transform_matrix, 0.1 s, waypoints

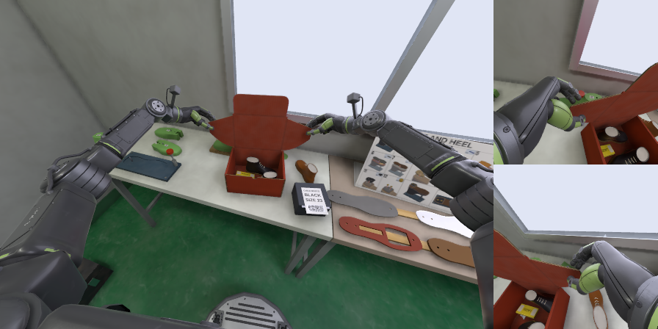R 706 -160 237, 7 77 -64, 100 -8 0, 22, tips 15 30 123, 24 67 125, 6 67 125, -10 40 65, -22 39 59. L 698 243 236, 9 -77 -63, -99 -11 0, 32, tips 15 -23 125, 24 -70 126, 6 -70 125, -10 -40 66, -21 -39 59. Base. Camera 106 12 608, 70 10 -70, 14 -99 0
right matrix: 0.052 0.996 0.067 0.706 0.636 -0.085 0.767 -0.160 0.770 0.003 -0.638 0.237; gripper: 0.022; thumb: 0.015 0.030 0.123; index: 0.024 0.067 0.125; middle: 0.006 0.067 0.125; ring: -0.010 0.040 0.065; little: -0.022 0.039 0.059
left matrix: 0.066 -0.994 0.087 0.698 -0.630 -0.109 -0.769 0.243 0.774 -0.005 -0.634 0.236; gripper: 0.032; thumb: 0.015 -0.023 0.125; index: 0.024 -0.070 0.126; middle: 0.006 -0.070 0.125; ring: -0.010 -0.040 0.066; little: -0.021 -0.039 0.059
base: 0.000 0.000 0.000

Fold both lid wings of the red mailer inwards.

right matrix: 0.063 0.995 0.077 0.707 0.642 -0.099 0.760 -0.152 0.764 0.001 -0.645 0.229; gripper: 0.025; thumb: 0.015 0.026 0.124; index: 0.023 0.066 0.125; middle: 0.006 0.068 0.125; ring: -0.010 0.040 0.066; little: -0.022 0.039 0.060
left matrix: 0.067 -0.994 0.083 0.699 -0.634 -0.107 -0.766 0.235 0.770 -0.002 -0.638 0.228; gripper: 0.027; thumb: 0.015 -0.026 0.124; index: 0.024 -0.067 0.126; middle: 0.006 -0.068 0.125; little: -0.021 -0.040 0.059
base: 0.000 -0.001 0.000
